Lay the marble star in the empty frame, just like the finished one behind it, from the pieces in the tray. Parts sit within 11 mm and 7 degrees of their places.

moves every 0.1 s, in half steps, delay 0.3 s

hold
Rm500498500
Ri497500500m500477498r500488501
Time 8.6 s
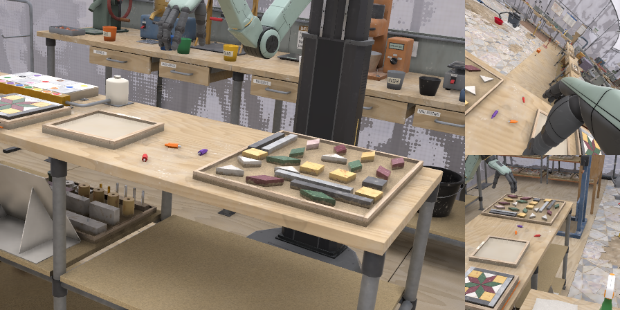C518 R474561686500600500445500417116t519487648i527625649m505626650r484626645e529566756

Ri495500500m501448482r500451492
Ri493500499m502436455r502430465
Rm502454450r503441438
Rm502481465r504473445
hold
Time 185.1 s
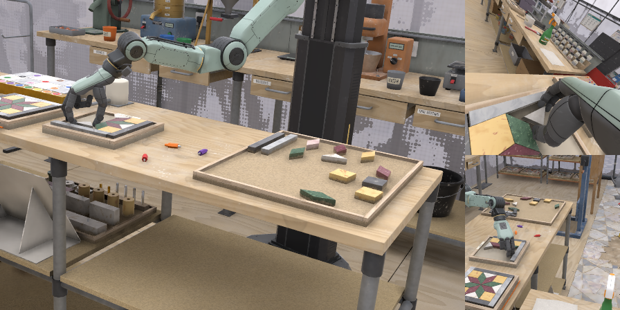C518 R401626690497600499401497484044t519527648i530589649m508590650r487549577e503576748

R497476500498482504500
R496486501499474508500t501500500i500498500
R494494499497468510500t500502500
R494498499496464508500
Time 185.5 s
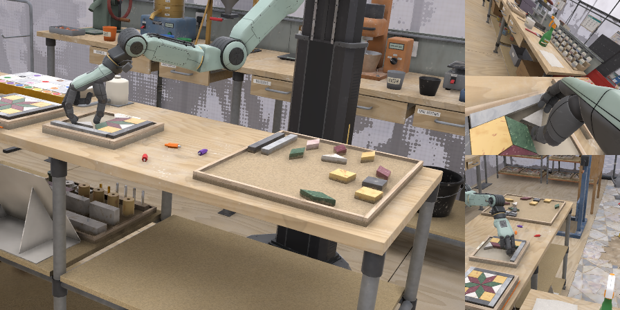C518 R401622690497600498402497482044t519525649i530589650m508587650r487549579e503576748

R494498499496464508500t500501500
R493498501495466509500
R493498501493466508500
R493498501493466508500
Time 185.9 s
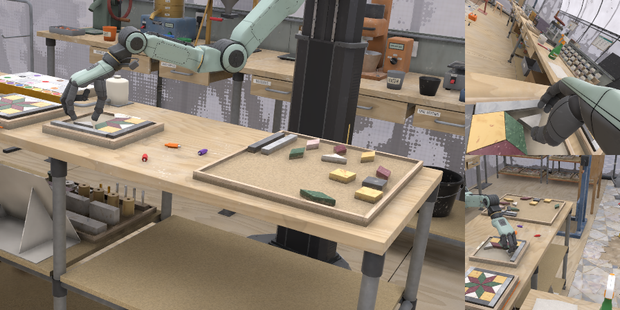C518 R400620690491600496409490459043t519525649i530587650m508587650r487549579e503579753

R493498501492464506500
R493498501492464506500
R493498501492466506500
R493498501491466505500
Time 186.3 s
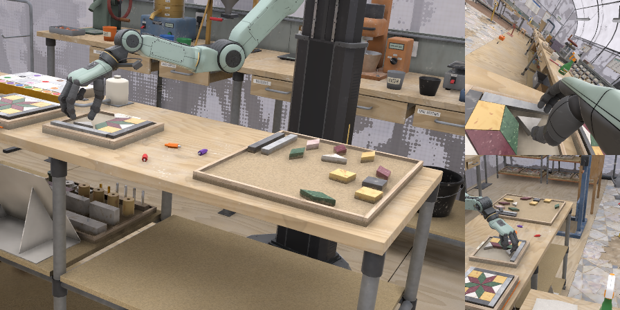C518 R398619689487598489424483437043t519525649i530587650m508587650r487549579e502580757

R493498501491468505500
R494502499492474503500
R496510501494482502500
R498516501498488501500
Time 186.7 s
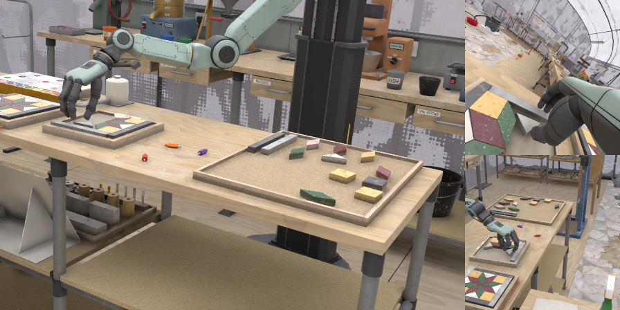C518 R397619689486597480444475421043t519525649i530587650m508587650r487549579e496576761

R498516501
R500514500500500500500
R500508500
R505504491
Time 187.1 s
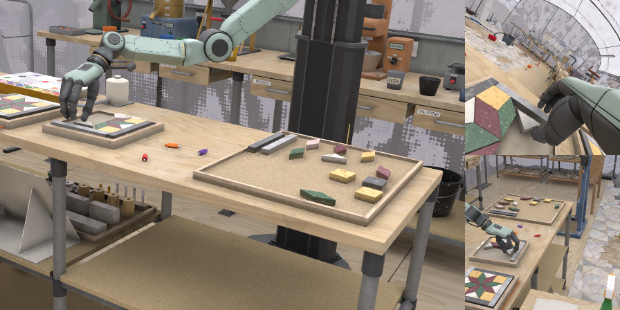C518 R396621689488596474458471414043t519525649i530587650m508587650r487549579e492572762

R514500476
R520500467
R518500468
R514500476
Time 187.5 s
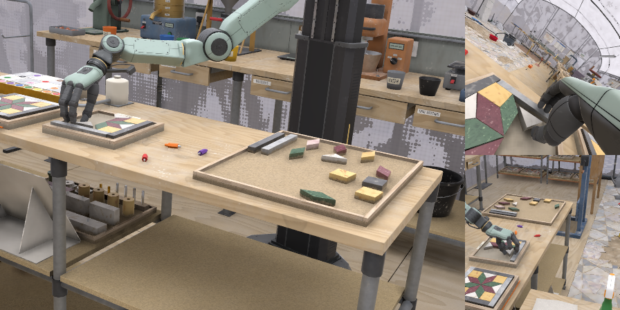C518 R396623689488596474458471414043t519525649i530587650m508587650r487549579e492572762

R510500484
R507500489
R503500495
R500496497502500499500
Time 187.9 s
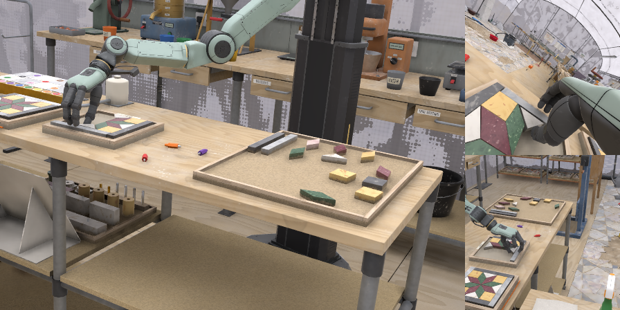C518 R400623682488596474458471414043t519525649i530587650m508587650r487549579e494573759

R498488501503500498500t500501499
R498482501509500495500
R497480500517500492500t500501500
R498480497523500490500
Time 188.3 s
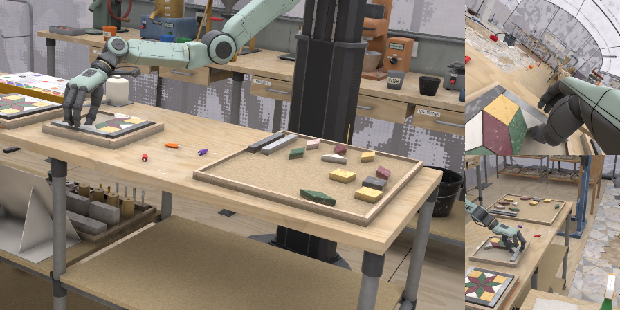C518 R401623680488596475458472414043t519525649i530587650m508587650r487549579e494573758

R499482496523500490500t500499500
R499486496517500492500
R498488497512500493500
R499490498509500495500
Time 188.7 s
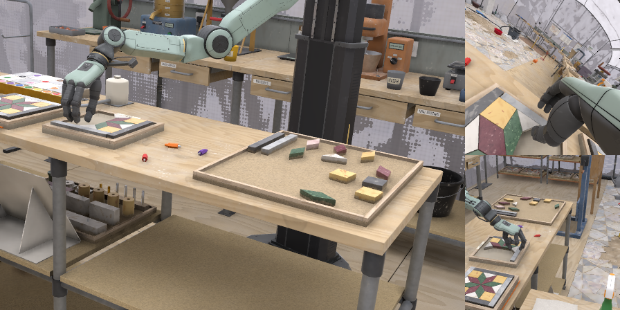C518 R400619681493599485456484411042t519526649i530587650m508587650r487549579e491567755

hold
R500500500502500499500
R500500500
hold
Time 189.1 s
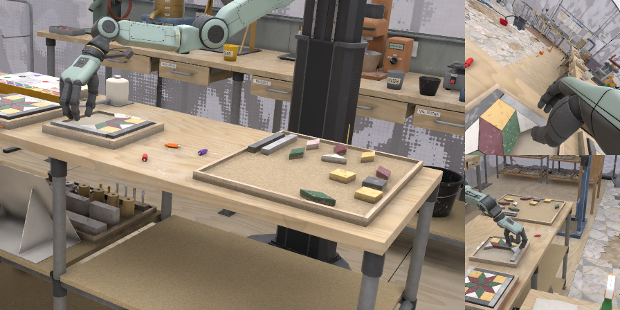C518 R400616680499600496456496410043t519525648i530587650m508587650r487549579e487560751

hold
Rt500499501i500502501m500499500
Rt500491502i498511502m499490496
Rt500478502i495524502m498471473
Rt501472500i492531499m499470455
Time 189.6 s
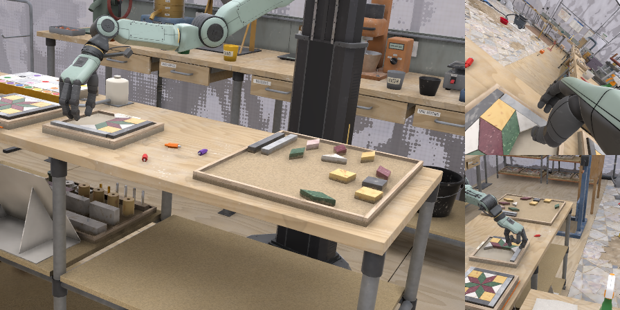C518 R400616680499600497456497410043t519525648i530587650m508587650r487549579e486559750

Rt501472497i493525496m503481454
Rt500482497i494514496m502494472
Ri497505498m500497488
Rm500499493
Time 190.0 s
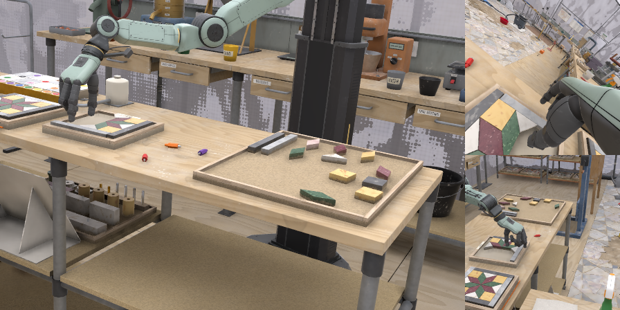C518 R400616680499600496456497410056t519510651i527606653m504564632r487549579e486559750

Rm500500495
R513498497501496502500t500508501i499497501
R535494496501488502500t500511501i499493501
R561490493501480502500t500512501i500490502
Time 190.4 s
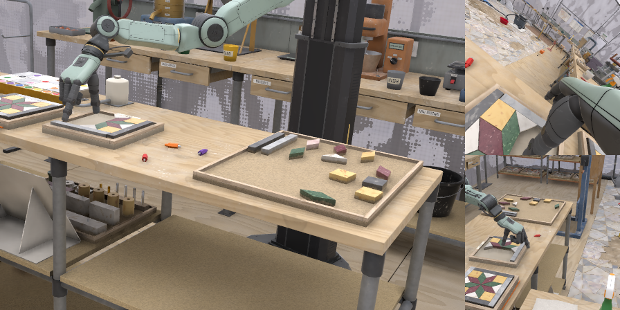C518 R400616680499600496456496410082t519487647i520625649m508552593r487549579e486559750

R584486490501474502500t500510500i500490500
R603486488501466502500t500510500i500490500
R614488487501462502500t500510500i500490500
R620492485501460502500t500511500i500490500
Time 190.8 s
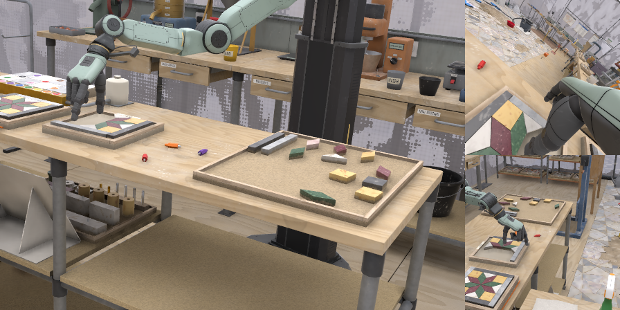C518 R407615679498600497464496407068t519498649i519617650m508553590r487549579e491566751

R621494486501460502500t500511500i500490500
R621496486501460502500t500510500i500489500
R621500486501460502500t500509500i500489500
R621500486500460500500t500508500i500489500
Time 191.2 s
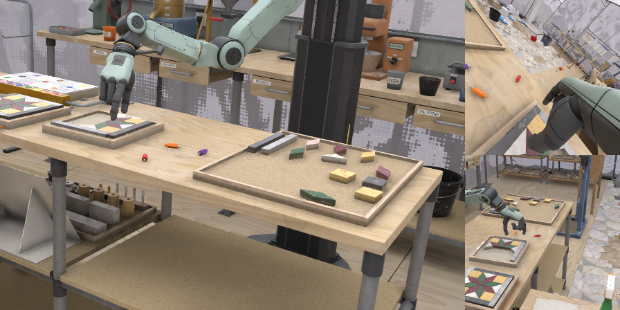C518 R432612677496600497490496401049t519510649i519604650m508553590r487549579e503578752

R621500486500458500500t501503499i501495499m500500499
R621500486501458502500t500498500i500499500m499500500
R621502486498460501500t499500500i500499500m499500500
R621502486498460501500t500502500i500497500m501500500
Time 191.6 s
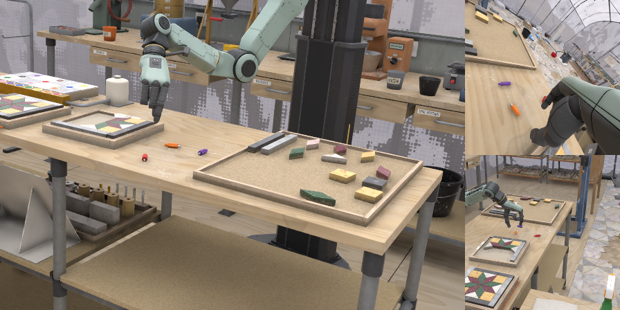C518 R458611674494600495520497402030t519522649i519590650m508552590r487549579e515587753

R621500486498458501500t501511498i501489498m501500497r500500498
R621500486498458501500t500502500i499499500m500500501r500499501
R621502486498460501500t500505500i500496500m499500500r500499500
R621502486498460501500t499497501i499505501m500500502r500500501
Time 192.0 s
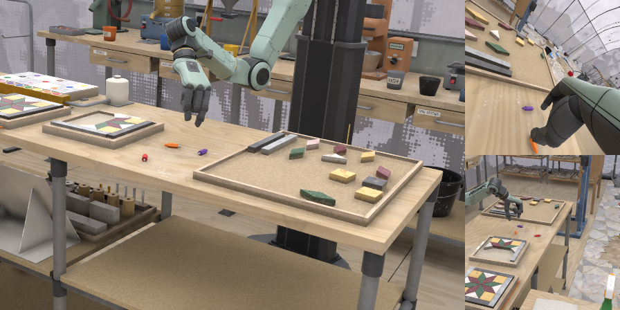C518 R485612671492599492549497413028t519523649i520588650m508552589r487549579e526592753

R621504486497460500500
R619506486497460500500
R617510487497460500500
R610512488497462500500t500499500
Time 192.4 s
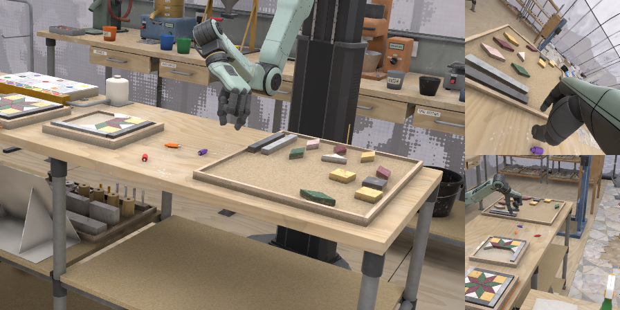C518 R508612668492599489571498429021t520528648i520584650m508552589r487548579e535596752

R600512488497466500500
R585514489499472498500
R569514491499478498500
R553512494499482498500
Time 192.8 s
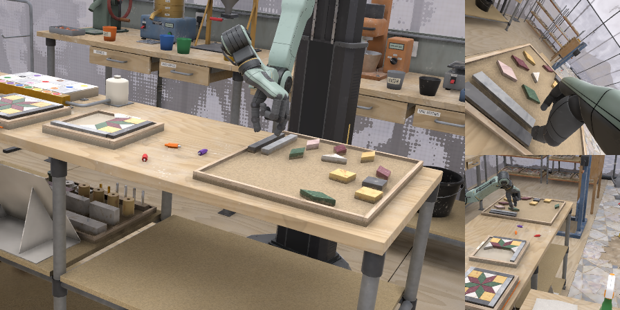C518 R537614665495599485590498457025t519526649i520587650m508552590r487549579e544597750

R539510498499486498500
R524506499499492498500
R512504499
R504502499500498500500
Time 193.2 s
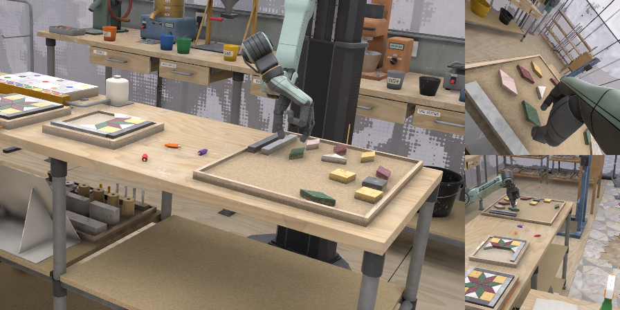C518 R553617663498599483597498474025t519526649i520587650m508552590r487549579e549598748

hold
hold
R502512499
R502526499499500498500
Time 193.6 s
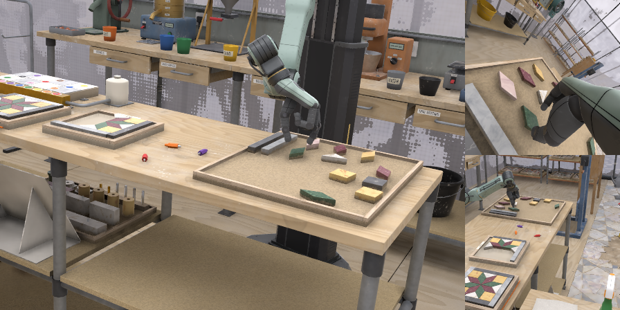C518 R557618663499599483598498478025t519526649i520587650m508552590r487549579e551598748

R503532500
R500530500498498501500
R500524500
R501516502
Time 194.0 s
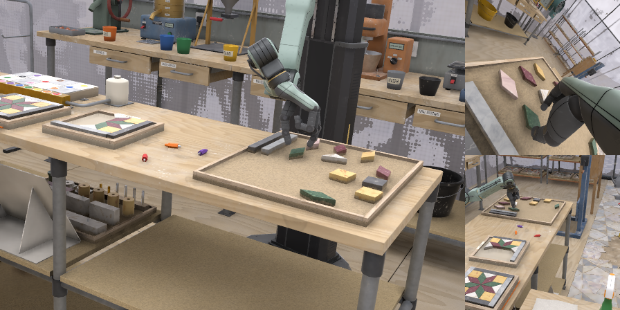C518 R557621663499599483598497478025t519526649i520587650m508552590r487549579e551598749

R500508500
hold
R500500500
hold
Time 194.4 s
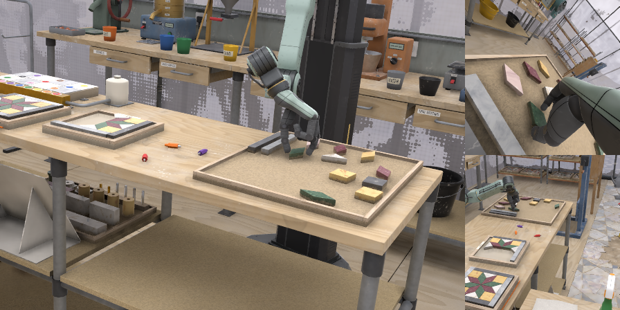C518 R557626663499598482598497479025t519526649i520587650m508552590r487549579e552599751

hold
Rt500504500i500497500
Rt500507500i500493500
Rt500510500i501490500
Rt500501500i500499500
Rt501506498i501494498m500500498r500500498
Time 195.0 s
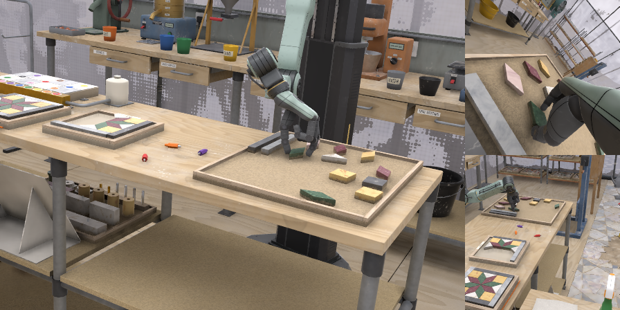C518 R557626663499598482598497479023t519527649i520586650m508552590r487549579e552599751

Rt502513496i502487496m500499496r500500496
Rt502518495i503483495
Rm500500496r500500497
Rt501519495i502482495m500500496r500500497
Ri502482495m500500496r500500497
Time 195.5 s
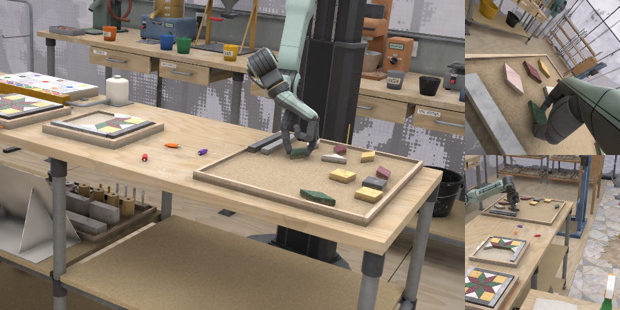C518 R557626663499598482598497479017t520531648i520581650m508552588r487549577e552599751

Rm500500496r500501497
Rt502519495m500500496r500501497
R500486500
R500464500m500500497r500501497
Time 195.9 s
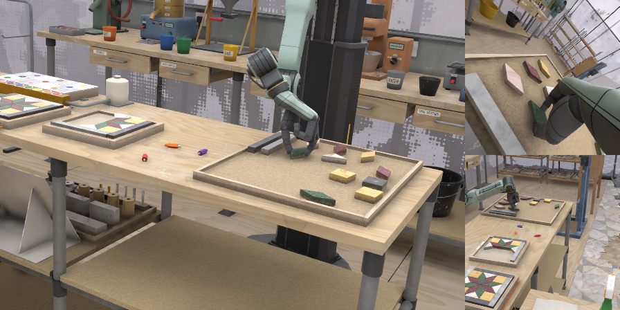C518 R557626663499598482598497479016t519532648i520581649m508552583r487549573e552599751

R485452504500508500500
R457452513500522500500m500501498r500501498
R433460522500534500500
R417472527500542500500
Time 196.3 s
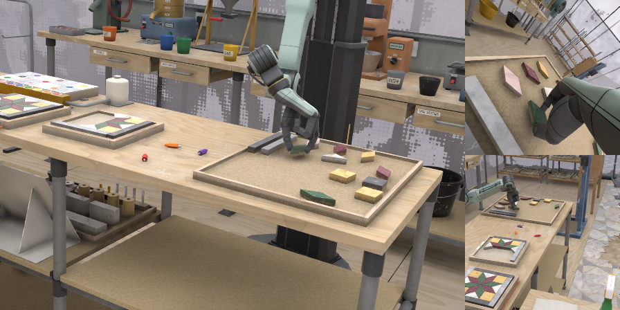C518 R557624663499598482598497479016t519532648i520581649m508552579r487550570e551599750

R410480527500546500500m500501499r500501499
R407486527500548500500
R408492529500548500500
R410494527501546502500
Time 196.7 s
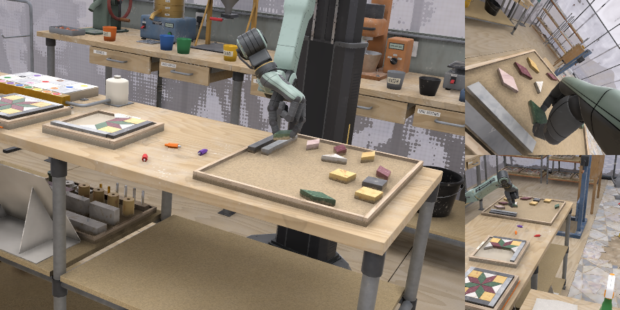C518 R544614667495598483590497457016t519532648i520581649m508553577r487551568e548600754

R408496526501546502500
R408500529501548502500
R408500529501548502500
R408498526500546503500
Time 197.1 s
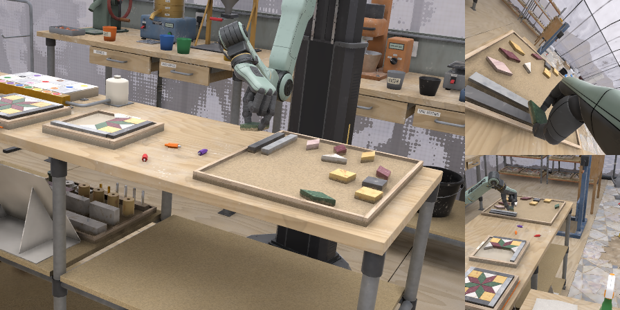C518 R523612673490598485569497427016t519532648i520581649m508554576r487552567e545601760

R408500526500546503500
R407500527501548502500
R406500525501548502500
R406500525500548503500
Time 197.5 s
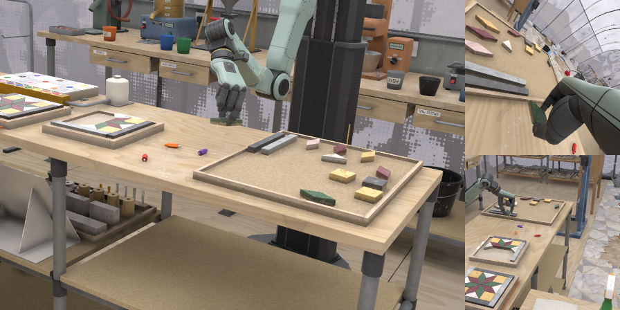C518 R505611679486598490542497409016t519532648i520581649m508554576r487552567e542602765

R407500527500548503500
R407500527501548502500
R406500525501546502500
R406500525502546503500
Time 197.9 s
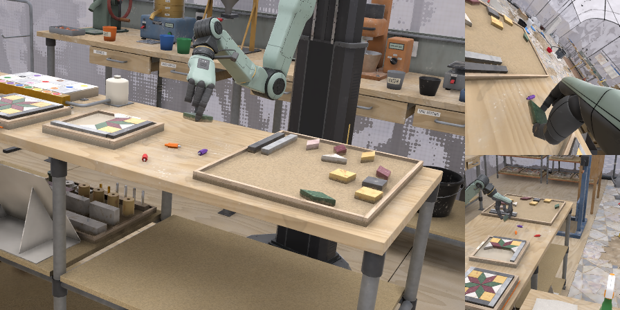C518 R482612686483599496503497400016t519532648i520581649m508554576r487552567e539602767

R406500525502548503500
R406500525500548503500
R407502524500546503500
R406506525501546502500
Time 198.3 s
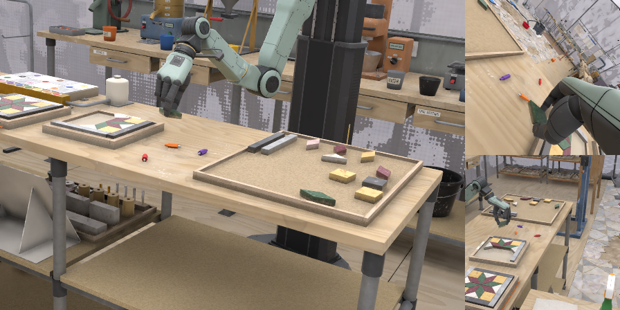C518 R463612691483599502472497404016t519532648i520581649m508554576r487552567e534600766

R406510525501548502500
R407512524502548503500
R413514522501544504500
R422516520500538503500
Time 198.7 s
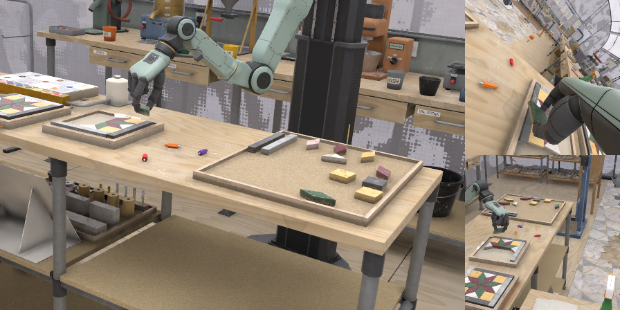C518 R443612698485599508439498420016t519532648i520581649m508554576r487552567e526596763

R434518519501532502500
R444516516502528503500
R455512510501522504500
R469510506500516503500
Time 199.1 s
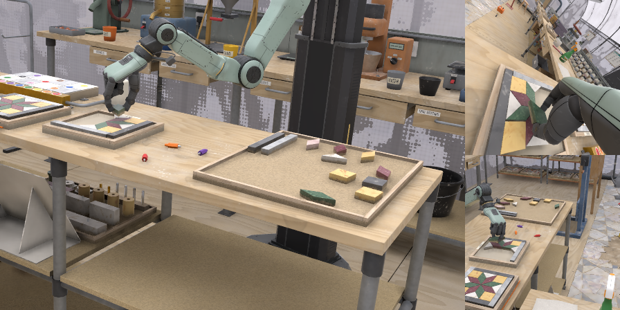C518 R421616704490599513414498449016t519532648i520581649m508554576r487552567e518591759

R481506502500510500500
R491502502
R496500501501502502500
R500500500
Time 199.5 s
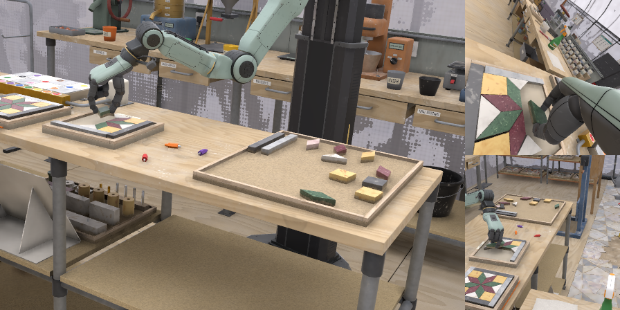C518 R411619707491598515406497465016t519532648i520581649m508554576r487552567e512587757

hold
hold
hold
R500510500498500501500
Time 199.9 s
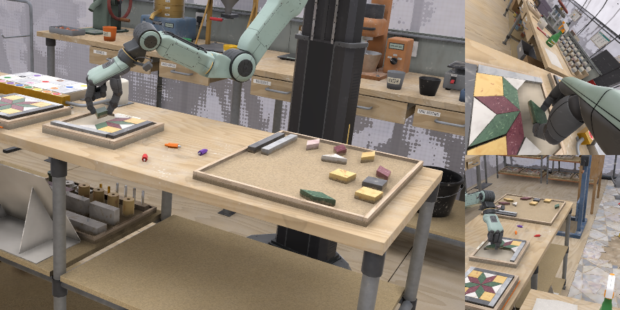C518 R410619708492598516406498467016t519532648i520581649m508554576r487552567e512586756

R502520499498502501500
R502522499
R502518499
R500514500
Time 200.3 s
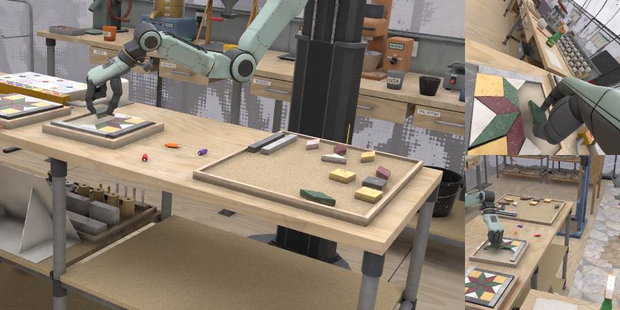C518 R410620707491598516406497467016t519532648i520581649m508554576r487552567e512587757

R501510502
R501506502
R500504500
hold
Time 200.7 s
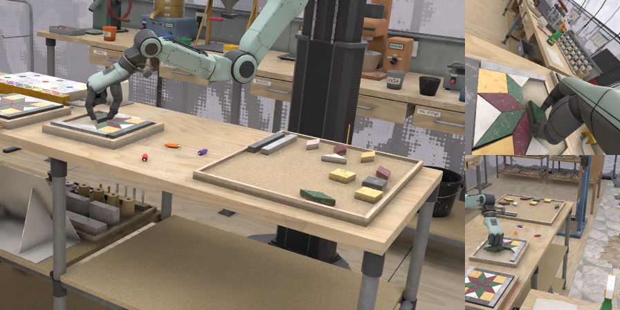C518 R410624707491598516405497468016t519532648i520581649m508554576r487552567e513587757

hold
Rt502514497i502487497
Rt501505499i501495499
Rt500499500i500501500
hold
Rt500499500
Ri500501500
R500500500500500497500t500499500
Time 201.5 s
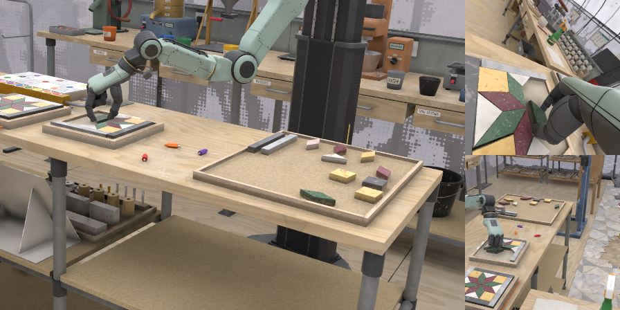C518 R410625707491598516405497468019t519530648i520582650m508554576r487552567e513588757

R500498500503500490500
R496494498505500484500
R493492498507500479500
R495490497507500477500
R495490497507500477500m500500501r500500501
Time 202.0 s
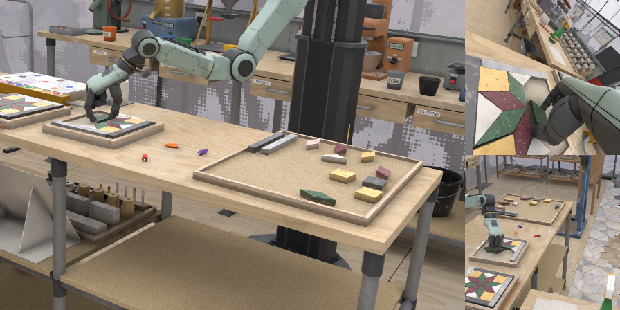C518 R410625707496598517405502468021t519529648i520584650m508554576r487552567e512586756

R496492498507500479500t500498500m500499506r500498505
R504494502506500485500i499501500m500500507r500497508
R514494505504500489500m500500507r500497508
R521498507i500501500m500499506r500499505
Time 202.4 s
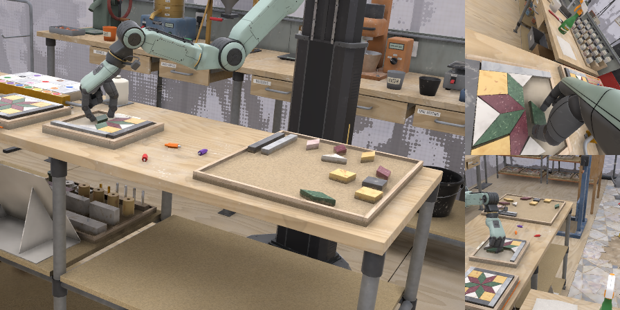C518 R409624707513597523407520469021t519529648i520584650m508554576r487552568e502577752

R523498507m500500503
R521500507m500500502
R514500505i500499500
R507500502
